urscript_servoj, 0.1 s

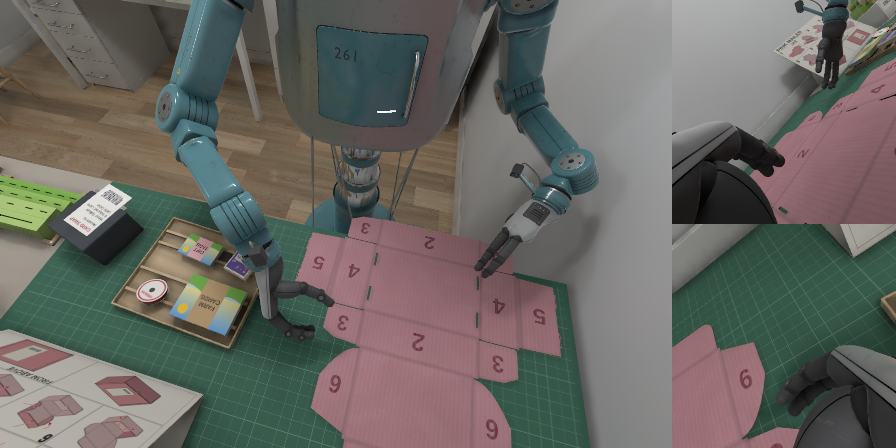R joints 44 24 -53 85 47 -51 114, 555 -23 75, 12 91 -39, 60 -38 -70, 59, tips 15 10 124, 22 84 125, 4 84 125. L joints -20 22 23 117 77 -56 -56, 370 305 57, 36 -25 -90, -73 52 -44, 96, tips 15 12 123, 21 -104 125, 4 -106 125. Torso joints 378. Base. Camera 688 26 630, -51 -7 -86, -16 99 1
servoj([0.7648, 0.4207, -0.9313, 1.4809, 0.8241, -0.8883, 1.9930]) # right
rq_move(97) # right
set_thumb([0.015, 0.010, 0.124]) # right
set_index([0.022, 0.084, 0.125]) # right
set_middle([0.004, 0.084, 0.125]) # right
servoj([-0.3457, 0.3804, 0.4017, 2.0420, 1.3409, -0.9811, -0.9726]) # left
rq_move(0) # left
set_thumb([0.015, 0.012, 0.123]) # left
set_index([0.021, -0.104, 0.125]) # left
set_middle([0.004, -0.106, 0.125]) # left
set_torso([0.378])
set_base([0.000, 0.000, 0.0000])

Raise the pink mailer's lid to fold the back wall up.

servoj([0.7652, 0.4159, -0.9318, 1.4706, 0.8242, -0.8837, 1.9888]) # right
set_middle([0.004, 0.083, 0.125]) # right
servoj([-0.3796, 0.3582, 0.4005, 2.0276, 1.3589, -0.9635, -1.0297]) # left
set_index([0.021, -0.106, 0.124]) # left
set_middle([0.004, -0.105, 0.125]) # left
set_base([0.000, 0.000, 0.0001])
